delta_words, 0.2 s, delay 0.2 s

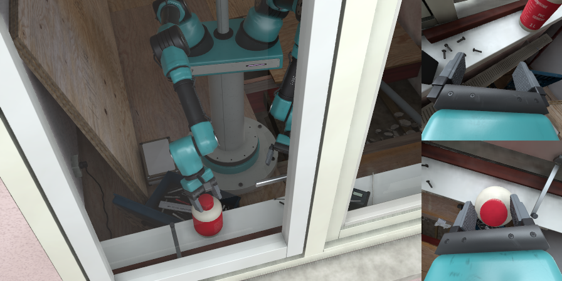R -89 1392 945, 33 86 -40, -77 0 -64, 66. L 169 1456 1125, -38 43 -82, -90 1 43, 94. Camera 1549, -4 76 65, 100 6 0

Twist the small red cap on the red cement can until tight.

R right 2 away 3 ccw 26 tipright 1 L right 0
